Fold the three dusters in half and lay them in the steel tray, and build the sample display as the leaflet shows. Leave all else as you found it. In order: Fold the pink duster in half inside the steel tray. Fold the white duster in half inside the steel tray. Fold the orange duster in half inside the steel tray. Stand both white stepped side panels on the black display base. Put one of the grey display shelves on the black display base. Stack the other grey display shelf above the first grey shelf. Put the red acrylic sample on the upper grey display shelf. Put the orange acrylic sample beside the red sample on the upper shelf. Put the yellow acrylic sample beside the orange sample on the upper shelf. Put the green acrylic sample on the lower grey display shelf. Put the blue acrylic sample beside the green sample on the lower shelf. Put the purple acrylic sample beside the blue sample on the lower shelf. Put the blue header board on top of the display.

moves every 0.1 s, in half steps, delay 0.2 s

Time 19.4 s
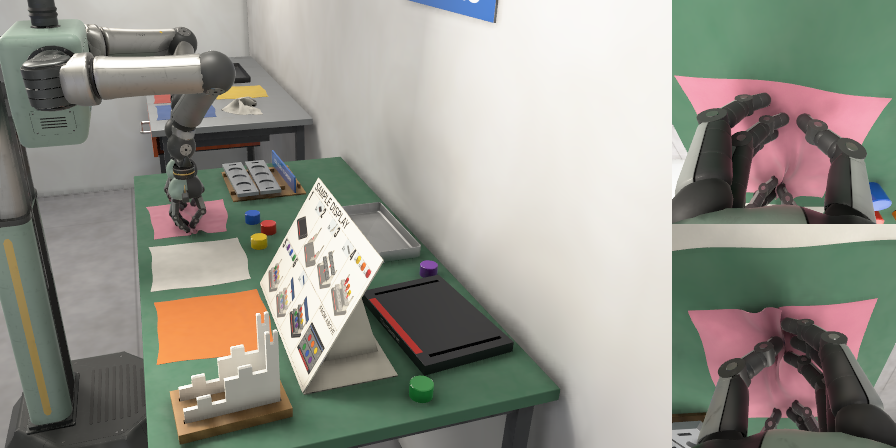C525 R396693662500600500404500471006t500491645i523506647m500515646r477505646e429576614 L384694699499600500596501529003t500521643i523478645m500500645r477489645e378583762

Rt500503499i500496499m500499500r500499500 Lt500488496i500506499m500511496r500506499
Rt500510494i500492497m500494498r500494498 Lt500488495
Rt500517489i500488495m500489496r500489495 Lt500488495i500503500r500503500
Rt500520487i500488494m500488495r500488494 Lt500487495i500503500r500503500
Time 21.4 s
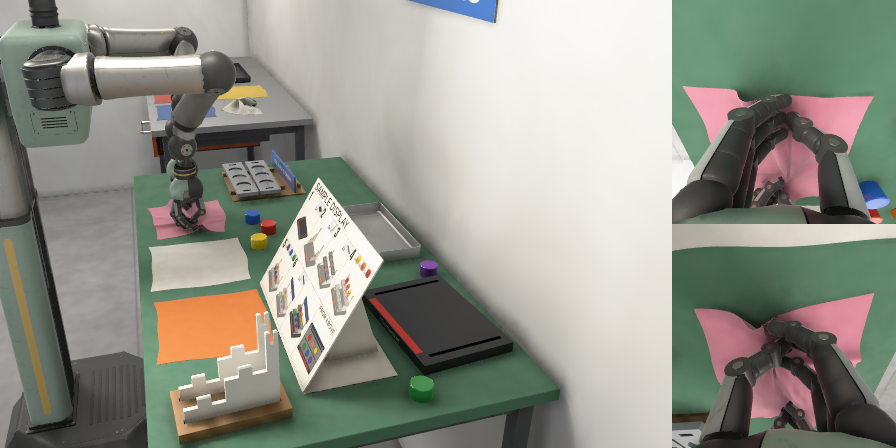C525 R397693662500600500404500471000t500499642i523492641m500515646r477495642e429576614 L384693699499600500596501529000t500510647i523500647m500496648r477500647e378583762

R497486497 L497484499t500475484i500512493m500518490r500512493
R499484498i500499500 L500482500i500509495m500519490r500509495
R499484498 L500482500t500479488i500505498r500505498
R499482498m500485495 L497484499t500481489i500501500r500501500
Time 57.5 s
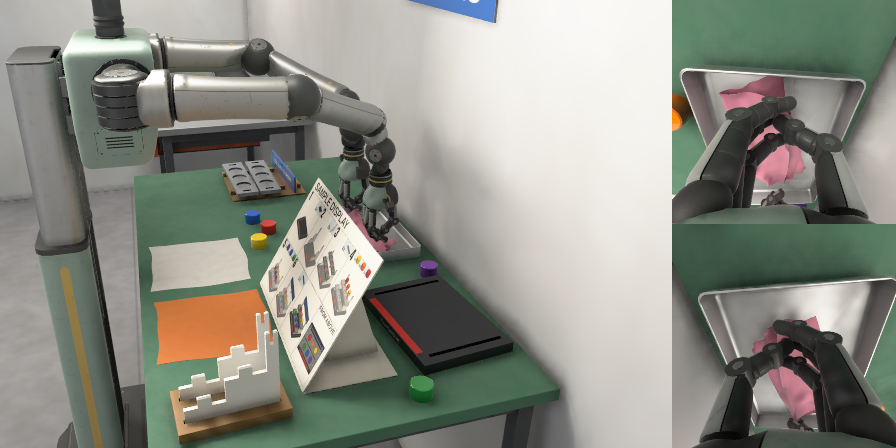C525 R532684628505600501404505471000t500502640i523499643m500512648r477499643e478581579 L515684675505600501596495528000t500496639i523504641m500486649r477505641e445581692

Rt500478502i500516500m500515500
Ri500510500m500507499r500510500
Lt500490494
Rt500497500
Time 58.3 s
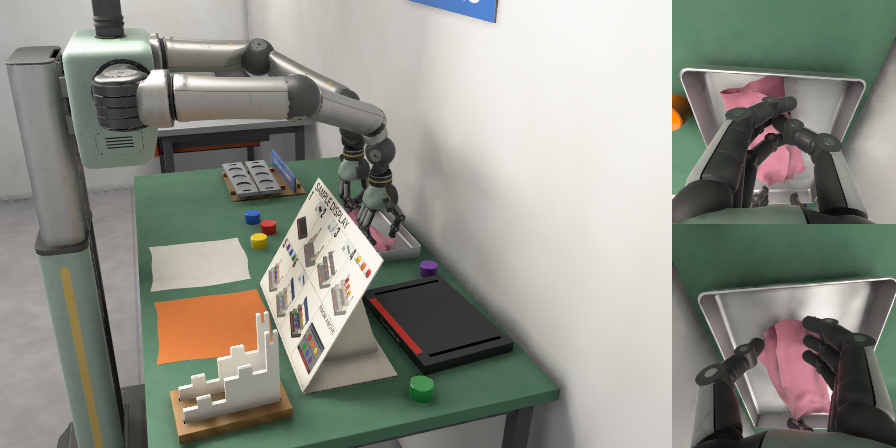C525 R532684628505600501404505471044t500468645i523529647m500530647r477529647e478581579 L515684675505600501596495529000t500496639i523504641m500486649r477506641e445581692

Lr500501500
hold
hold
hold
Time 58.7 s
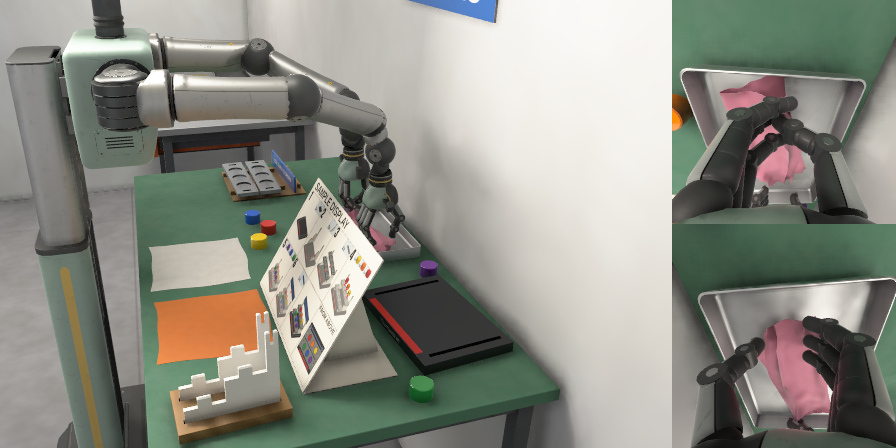C525 R532684628505600501404505471044t500468645i523529647m500530647r477530647e478581579 L515684675505600501596495528000t500496639i523505641m500486649r477506641e445581692

Lm500522491
R496496500
hold
Li500501500
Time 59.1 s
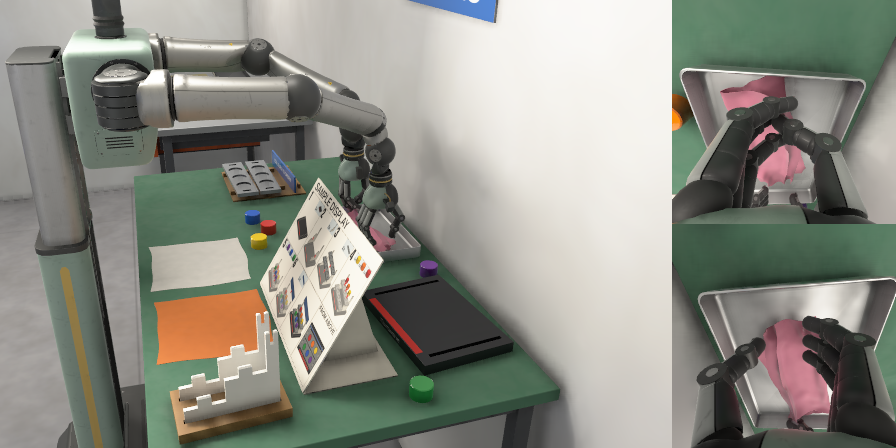C525 R532684628505600501404505471043t500469645i523529647m500530647r477530647e478581579 L515684675505600501596495528000t500495639i523505641m500486649r477507641e445581692

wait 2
Lt500490494
hold
R496502500
R497508503 Lr500501500
R500514504499500503500
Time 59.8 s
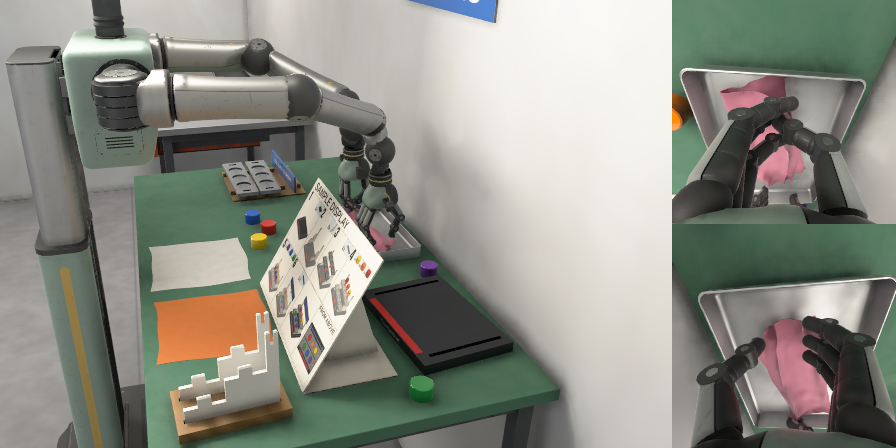C525 R531684628505600501404505471043t500469645i523529647m500530647r477530647e478581579 L515684675505600501596495528000t500495639i523506641m500486649r477507641e445581692

R501516506498500505500 Lm500522491
R499518507498500505500
R500516509500500504500
R498514505 Li500501500
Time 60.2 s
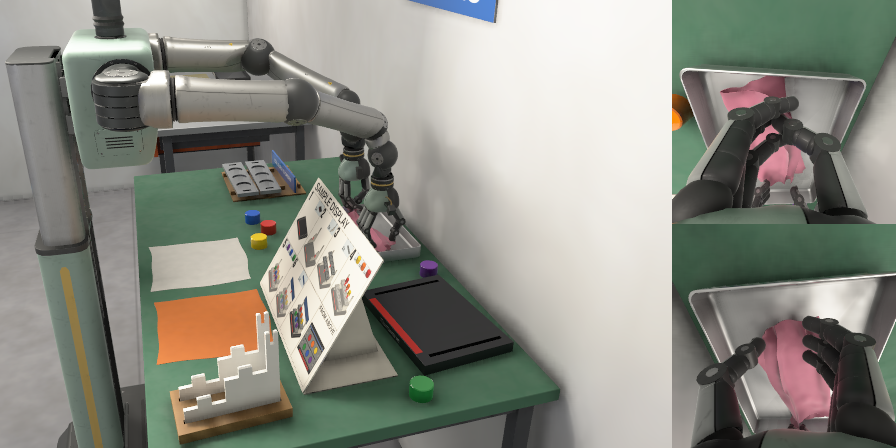C525 R532687629502600500404502471043t500469645i523529647m500530647r477530647e477584584 L515684675505600501596495528000t500495639i523506641m500486650r477508641e445581692

R499510503
R497508497
R495506498500500500500
R495506498
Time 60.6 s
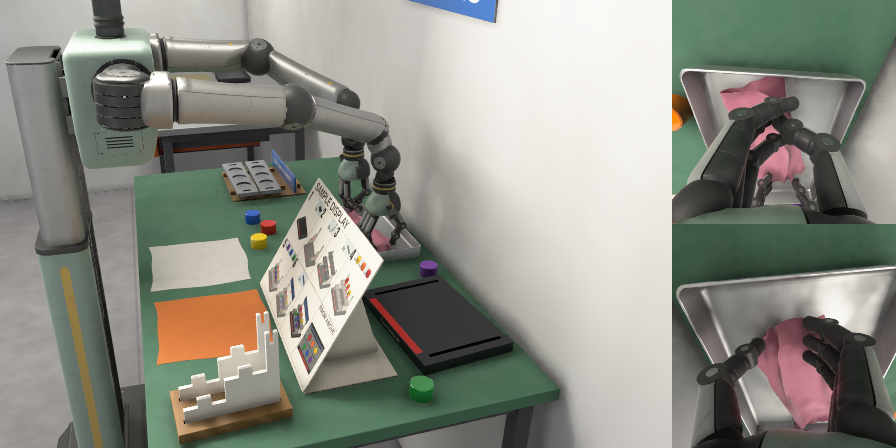C525 R533691630500600500404500471043t500469645i523529647m500530647r477530647e475589590 L515684675505600501596495528000t500495639i523507641m500486650r477508641e445581692

R495506498 Lt500490494
R494504496 Lm500523491
R494506496
Ri500501500m500501500 L497498499t500489493r500501500
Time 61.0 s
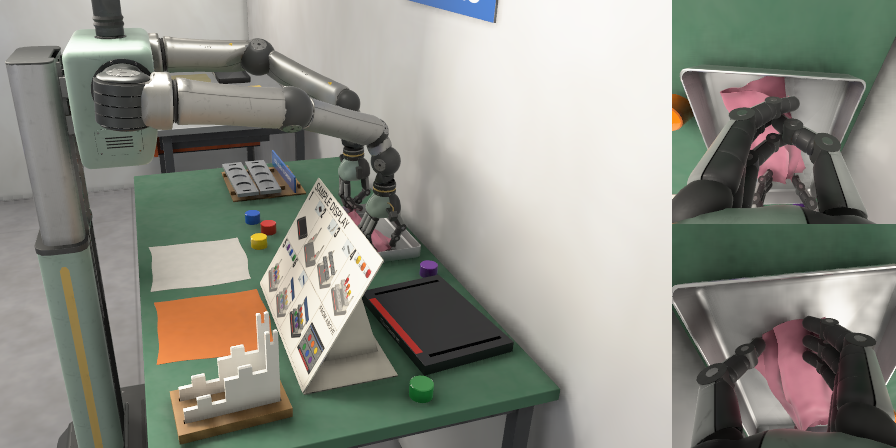C525 R533692630500600500404500471043t500469645i523529647m500529647r477530647e474590591 L515684675505600501596495529000t500495639i523507641m500486650r477508641e445581692

Li500501500m500523490
Rm500501500
hold
Rt500501500i500499500m500499500r500498500 Lr500501500
Rt500505500i500495500m500495500r500495500
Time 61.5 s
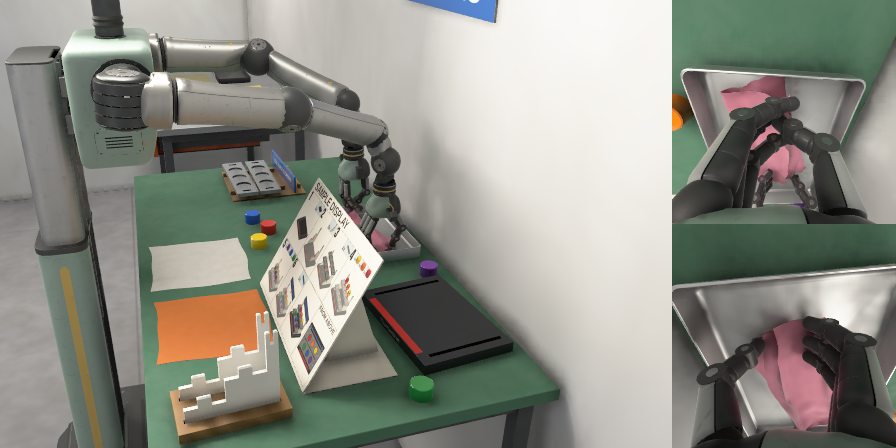C525 R533692630500600500404500471043t500469645i523529646m500529646r477529647e473591592 L515684675505600501596495529000t500495640i523508641m500486650r477509641e445581692

Rt500508500i500492500m500491500r500491500 Lt500488493
Rt500511500i500489500m500489500r500489500 Lm500524490
Rt500512500i500489500m500489500r500488500 Li500501500
Rt500506500i500497500m500497500r500497500 Lt500488492r500501499
Rt500509497i500497499m500496499r500496499 Lt500487492m500525489
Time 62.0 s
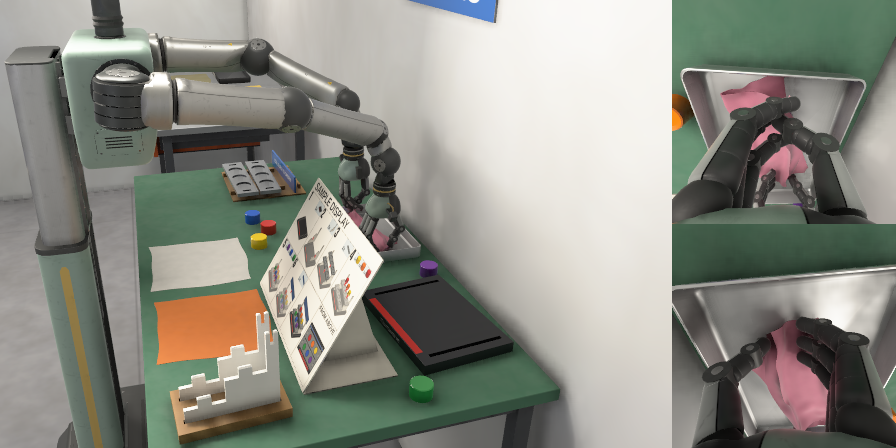C525 R532692630500600500404500471026t500477645i523520646m500520646r477520646e473591592 L515684675505600501596495528000t500495640i523508641m500486651r477509641e445581692

Rt500517493i500492498m500492497r500492497 Li500501500
Rt500522490i500489497m500488496r500488496 Li500501500m500524490r500501500
Rt500517492 Li500501500
Rt500511495i500493498m500492498r500493498 Li500501500
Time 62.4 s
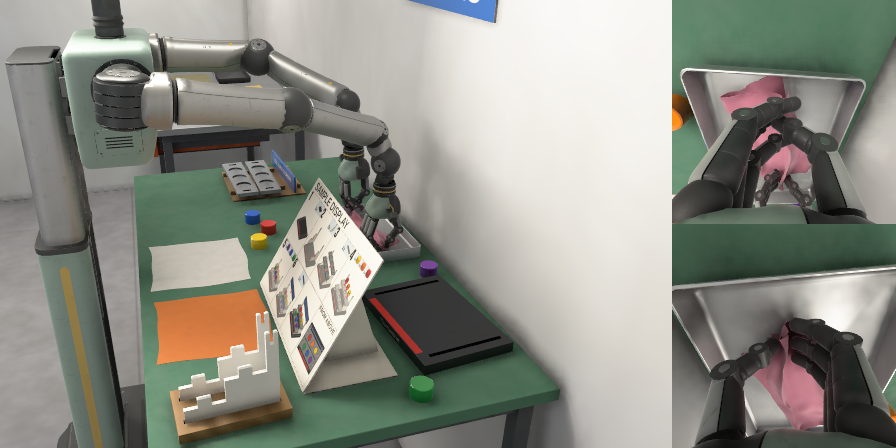C525 R533692630500600500404500471005t500490641i523513644m500513644r477513645e474591592 L515684675505600501596495528000t500494640i523509641m500487650r477510641e445581692

Rt500509496i500496499 Lt500511504i500487506m500510496r500486506
Rt500507497i500498500m500492499r500498501
Rt500506498i500500501m500493499r500500501
Rt500504498i500501501r500501501 Li500495501
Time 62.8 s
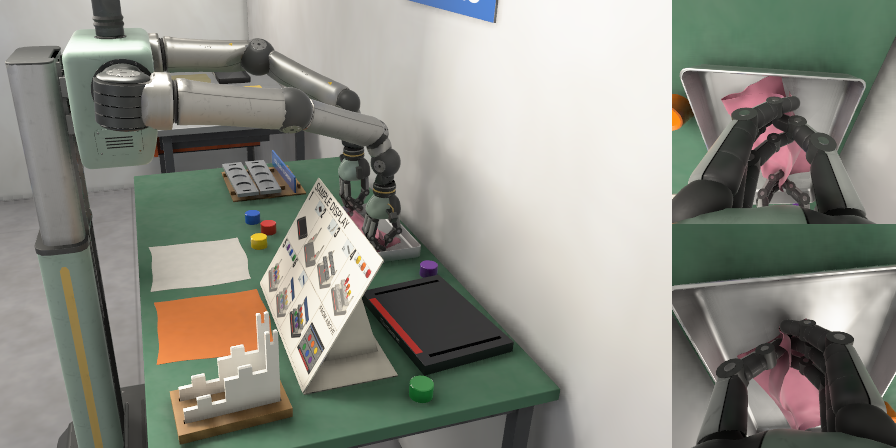C525 R533693630500600500404500471000t500495640i523505642m500512644r477505642e474591592 L515684675505600501596495528000t500498642i523504644m500487651r477505644e445581692

Rt500503499i500502501m500494499r500501501 Li500498500
Rt500501501i500502502m500495500r500502502
Rt500500501i500503502m500496500 Lr500499500
Lt500499499m500505498
Ri500500501
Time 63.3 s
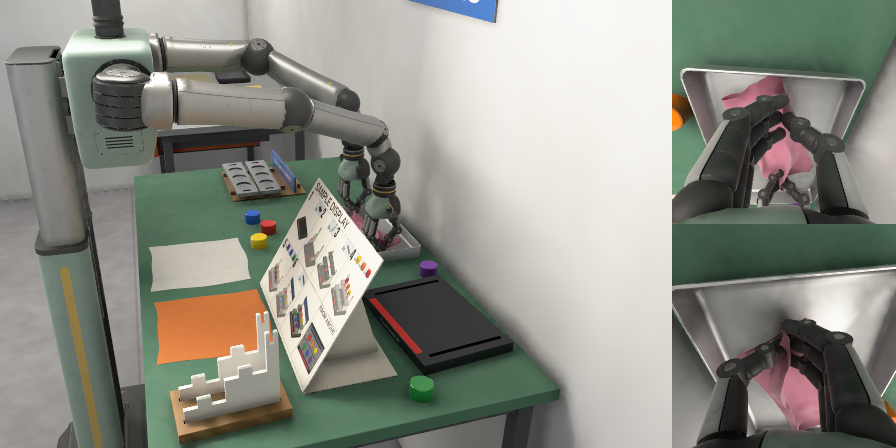C525 R533692630500600500404500471000t500494642i523507644m500511646r477506645e474591592 L515684675505600501596495528000t500506645i523496646m500492649r477497647e445581692

Lt500498499i500501500r500501500
Rt500501500
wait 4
R495498498m500496500
R494494496 L497496499
R491488495501500497500
R491480495r500499500 L496494500
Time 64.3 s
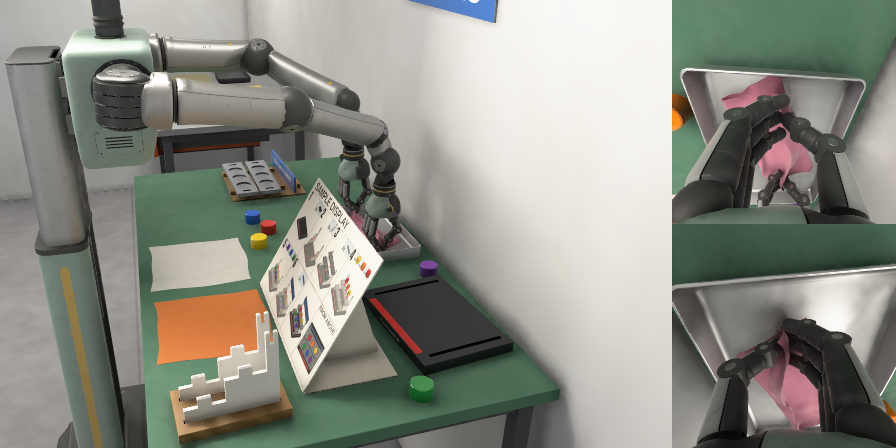C525 R533692630500600500404500471000t500493643i523507646m500510646r477507645e474590592 L515684675505600501596495528000t500506645i523497646m500492649r477497647e445581692

R494474496501500497500
R492476497501500497500 L496494500
R492476497501500497500 L496496500
R492478497501500497500 L496496500
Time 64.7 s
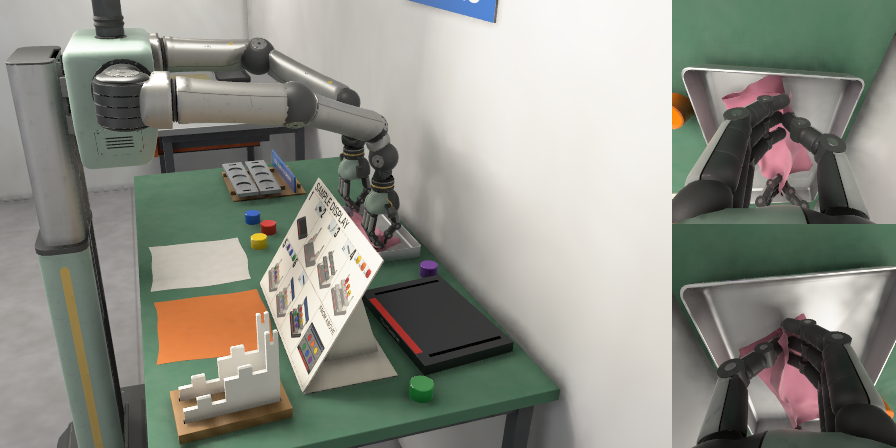C525 R532688630502600501404502471000t500492643i523507646m500510647r477506645e476586587 L515683674505600501596495529000t500506645i523497646m500492649r477497647e445580693

R492478497501500497500 L496494500
R492476497501500497500 L496490500
R492470497501500497500 L495482498501500497500
R492466497501500497500 L493474499
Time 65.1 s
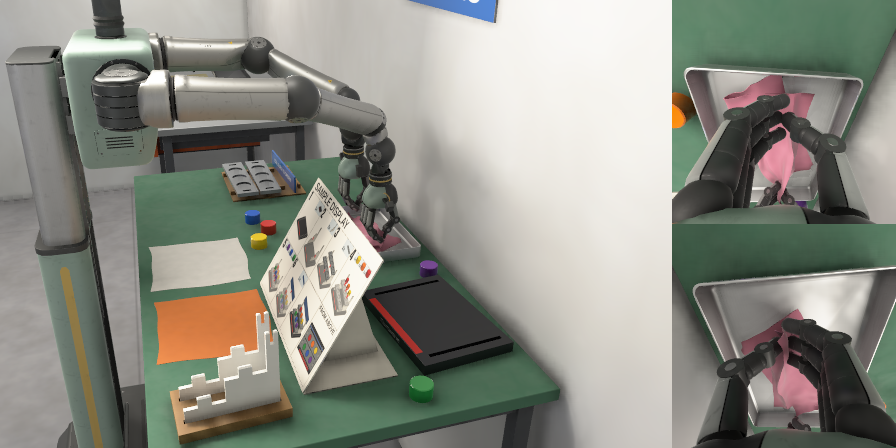C525 R531684630504600501404504471000t500492643i523507646m500510647r477506645e478582582 L515682675505600501596495528000t500506645i523497646m500492649r477497647e445580693

R490462498501500497500 L493466499501500497500
R489462496501500497500 L493462499500500496500
R490460498500500496500 L493462499t500499500
R490462498 L493462499501500497500
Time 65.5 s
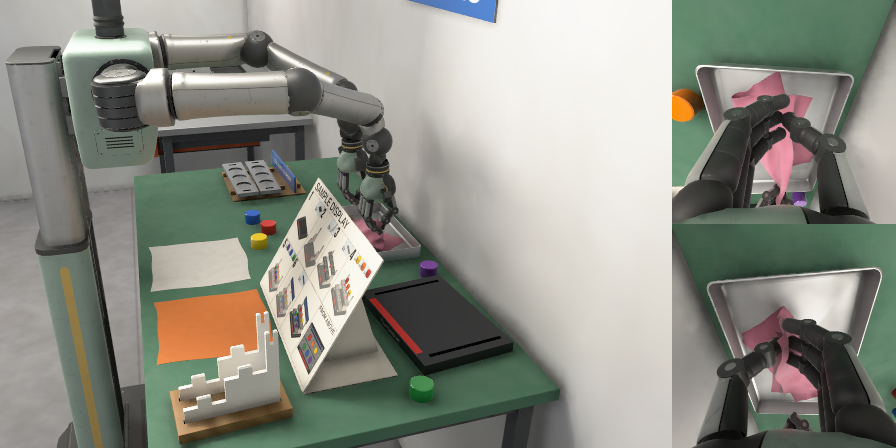C525 R530677629506600502405507471000t500492643i523507646m500510647r477506645e479577577 L514677674507600502596493528000t500506645i523497646m500492649r477497647e444576696

R490462498501500497500 L493460499501500497500
R491462495 L493462499501500497500r500499500
R492468497501500497500 L493470499501500497500i500499500
R493478499 L496478500
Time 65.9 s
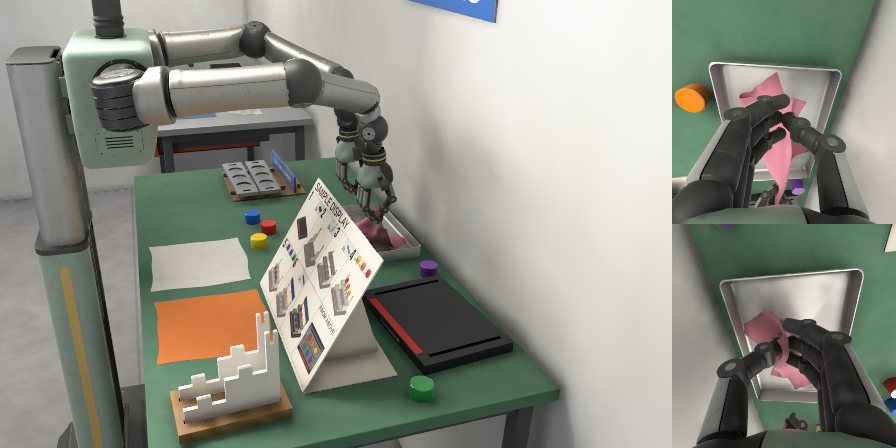C525 R529669629509600503405509471000t500492643i523507646m500510647r477506645e480571572 L514668674509600503595490528000t500506645i523497646m500492649r477497647e443570700

L498486501t500499499
hold
R497498499
Lt500498500i500501500r500501500
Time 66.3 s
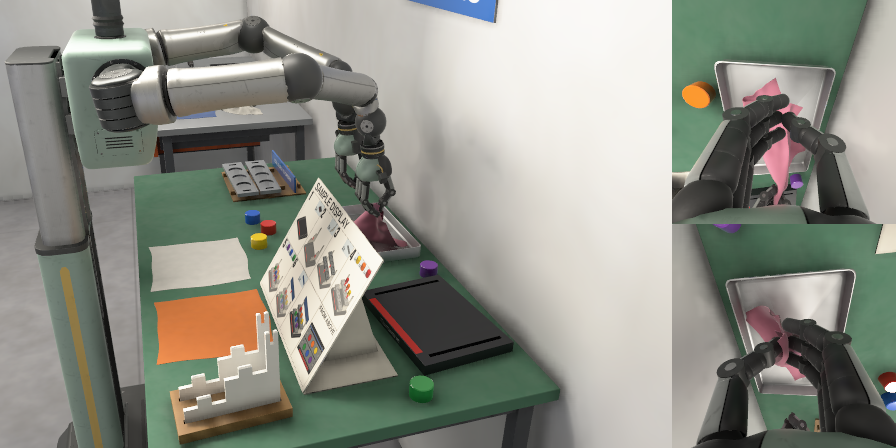C525 R528665629510599503405510471000t500492643i523507646m500510647r477506645e480568570 L513665674510599503595490528000t500506645i523496646m500492649r477496647e442567701

Lt500498499
Lm500505498
L496498500m500504498
L494498501
hold
Lm500505498
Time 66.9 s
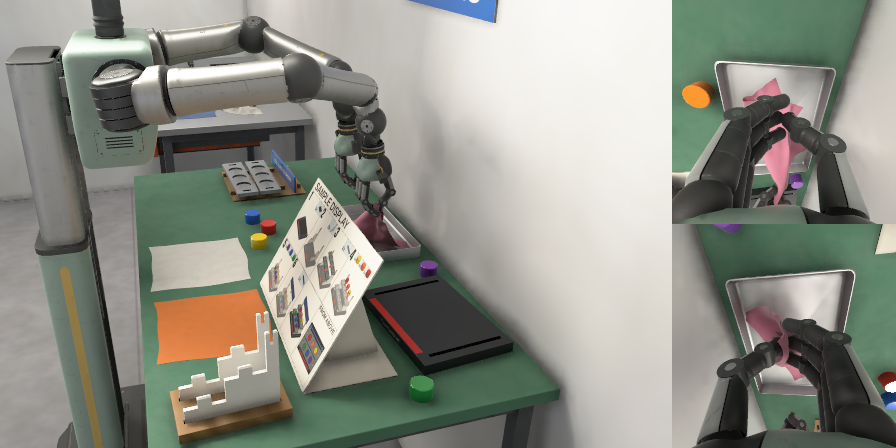C525 R528665629510599503405510471000t500492643i523507646m500510647r477506645e480568570 L513665674510599503595490528000t500506644i523497646m500492649r477497647e442567701

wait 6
Lm500504498
hold
hold
hold
hold
Lt500499499
hold
hold
Lr500500499
Lt500501500i500498500m500502499r500498500
Lt500512501i500487501m500491500r500487501
Lt500524501i500475500m500484499r500475501
Lt500523501i500479500m500480499r500479500
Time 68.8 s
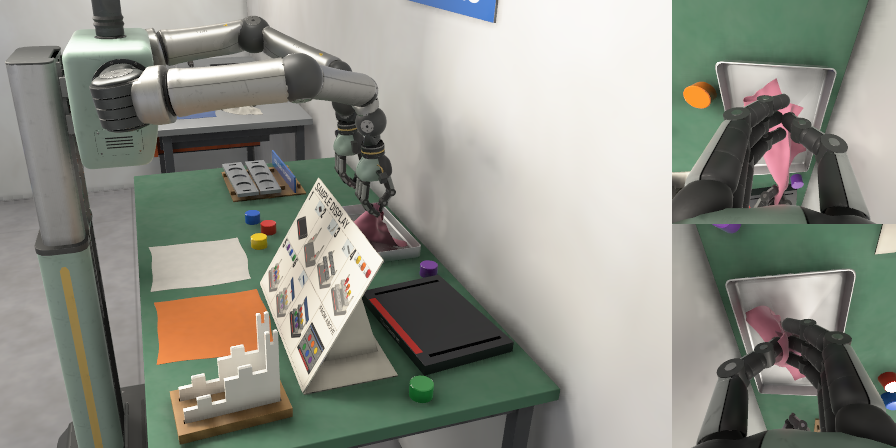C525 R528665629510599503405510471000t500492643i523507646m500510647r477506645e480568570 L513665674510599503595490528000t500507644i523496646m500492648r477496646e442567701

Lt500520500i500484500m500484499r500484500
Li500490500m500488500r500489500
Lr500493500
Lt500502500i500496500m500497500
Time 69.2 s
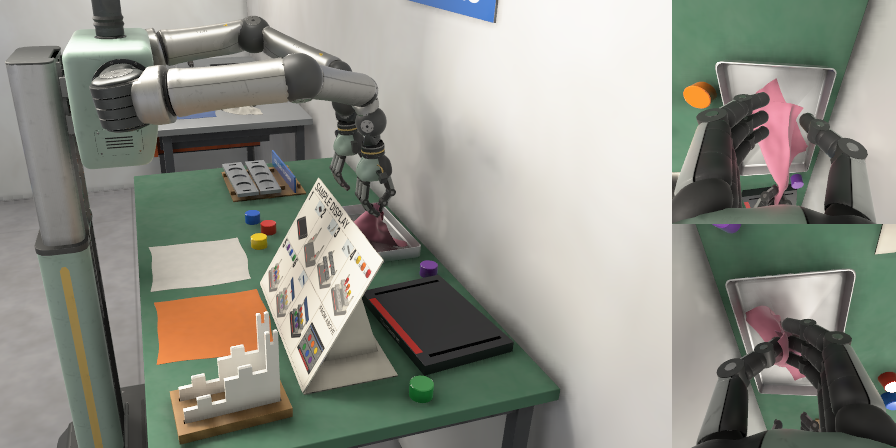C525 R528665629510599503405510471000t500492643i523507646m500510647r477506645e480568570 L513665674510599503595490528039t500530645i523474647m500472647r477474647e442567701

hold
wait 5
R496498500 B501500500
R488498499 B503499500
R483498497 L497500499 B507499500
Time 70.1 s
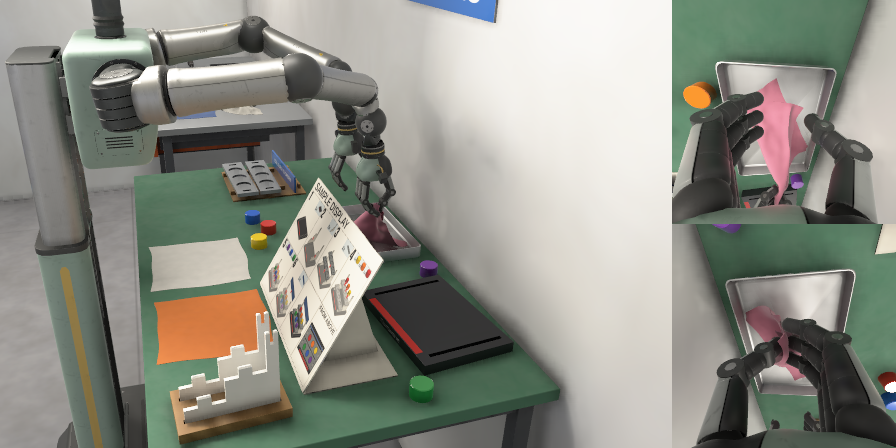C525 R528665629510599503405510471000t500492643i523507646m500510647r477506645e480568570 L513665674510599503595490528047t500533645i523469647m500468647r477468647e442567701

R479500497 B510499500
R476502496 B512498500
R474500496 B513498500
R473496495 B512498500
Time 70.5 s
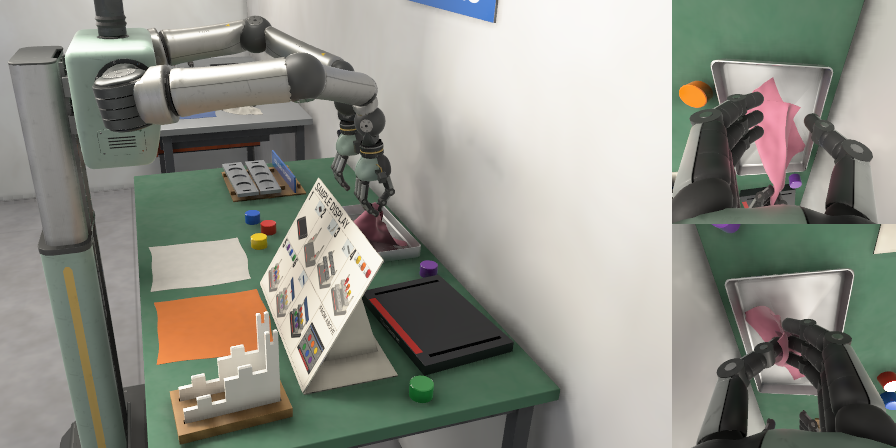C525 R527665629510599503405510471000t500492643i523507646m500510647r477506645e482568568 L515665674510599503595489528047t500533645i523469647m500468647r477468647e445567702

R476496496 B510499500
R481496498 B507499500
R488498499 B504499500
hold
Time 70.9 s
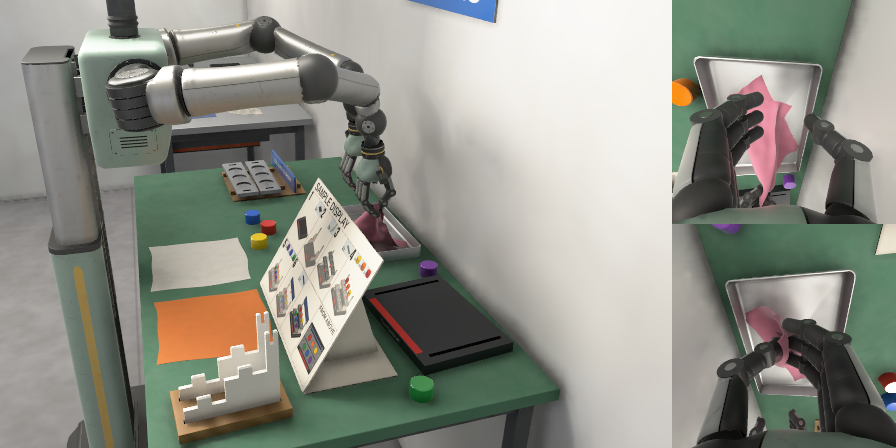C525 R528665628510599503405510471000t500492643i523507646m500510647r477506645e488567565 L520665675510599503595490528047t500533645i523469647m500468647r477468647e450567702

R496498500
hold
hold
Li500501500m500501500r500501500
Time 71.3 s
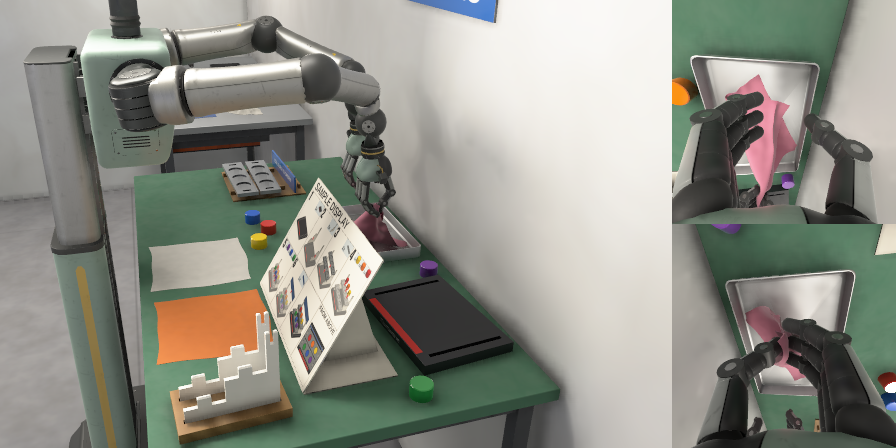C525 R528665628510599503405510471000t500492643i523507646m500510647r477506645e489567565 L522665675510599503595490528047t500533645i523469647m500468647r477468647e451567703

L499508494t500496500i500504500m500504500r500504500
L500518487499500503500t500494499i500503499m500504499r500503499
L501528478498500505500t500499500i500501500m500502500r500501500
L505536472499500507500t500498500i500502500m500502500r500502500
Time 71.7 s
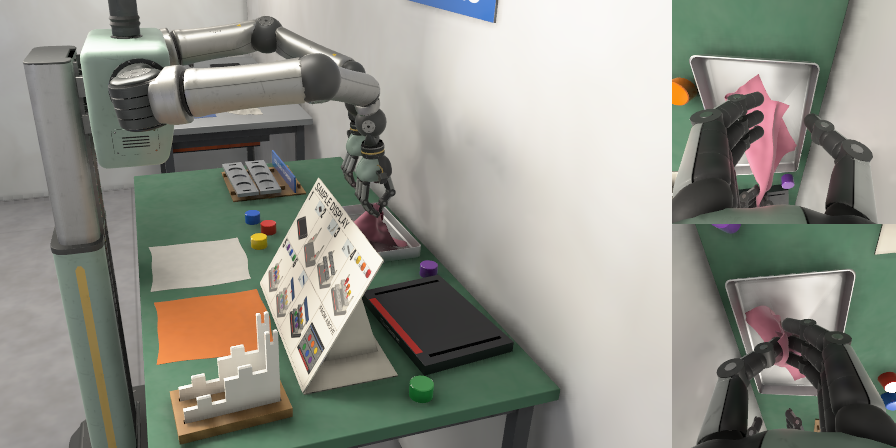C525 R528665629510599503405510471000t500492643i523507646m500510647r477506645e489567565 L522666675510599503595490528046t500533645i523469647m500469647r477469647e451568702

L506542469499500507500t500491498i500505499m500505499r500505499
L505542472498500505500t500499500i500501500m500501500r500501500
L504542474498500505500
L504540474498500505500
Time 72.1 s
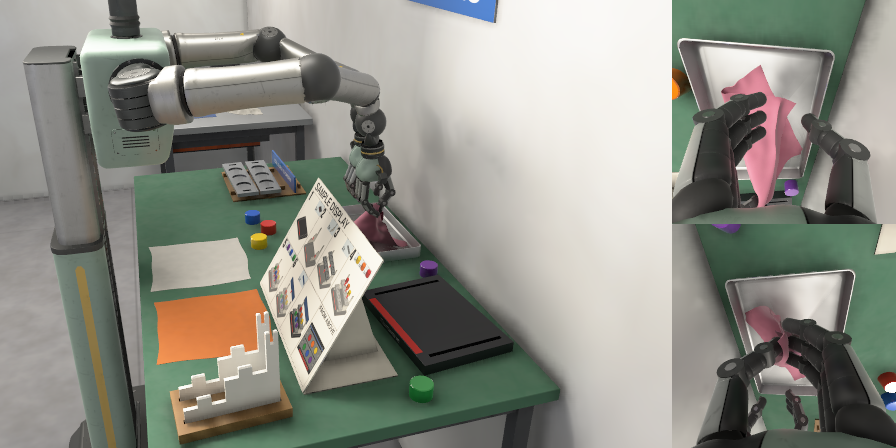C525 R528665629510599503405510471000t500492643i523507646m500510647r477506645e489567565 L523673669505600502596495528038t500529645i523473646m500473647r477472646e454574693

L502534479498500505500
L499528489
L496526495
L494524501
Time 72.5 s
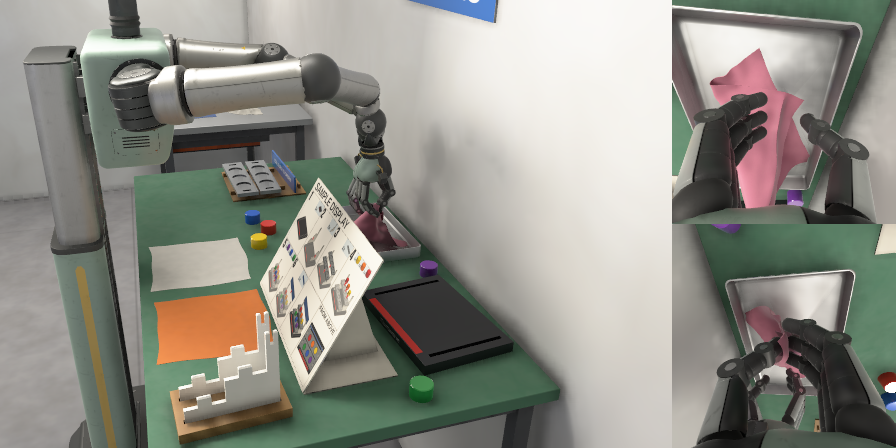C525 R528665628510599503405510471000t500492643i523507646m500510647r477506645e489567565 L525682664500600500596500529038t500528645i523473647m500473647r477472647e456583681

L495524502
L496520502
L494516501
L494510501
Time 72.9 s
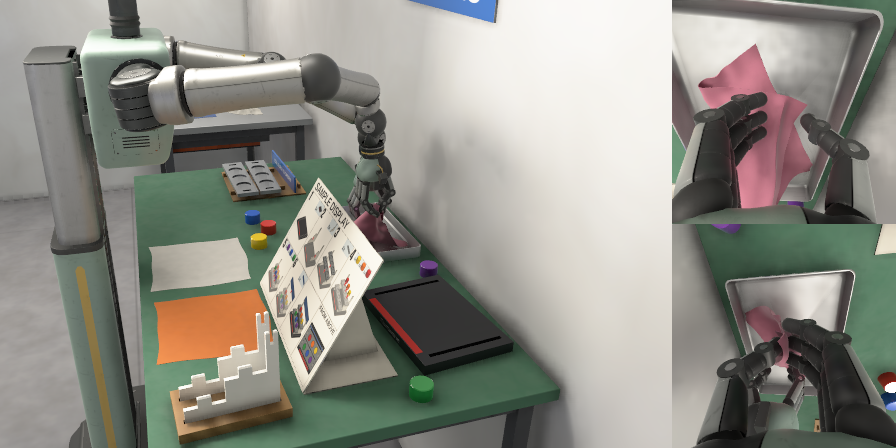C525 R528665629510599503405510471000t500492643i523507646m500510647r477506645e489567565 L525688663500600500596500529038t500529645i523473647m500473647r477472647e456588677

L494508501
L494508501
L495508502
L494506501
